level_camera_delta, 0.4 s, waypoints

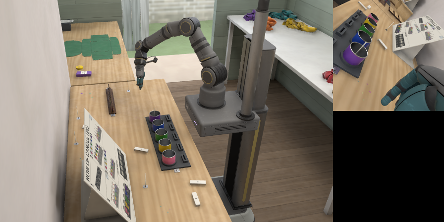R -128 849 1604, -1 99 -11, -14 -11 -98, 6, tips 12 26 105, 13 52 105, 5 37 62. Base. Camera 971, 1 53 85, 100 -1 0

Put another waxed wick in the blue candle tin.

R412516665512549496500t500500499i500500500m500500499 B500500500
